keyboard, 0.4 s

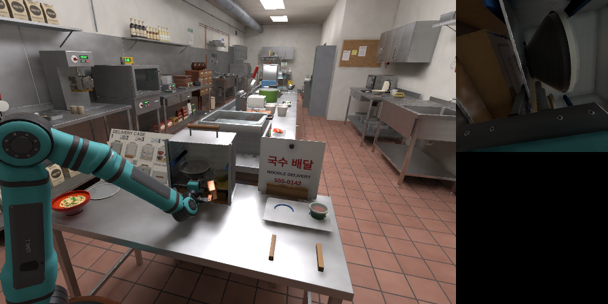R -131 555 1006, 18 0 98, 0 -100 0, 15. Base. Camera 634, 0 36 93, 100 -1 0

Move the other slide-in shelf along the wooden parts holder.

> a7 s32
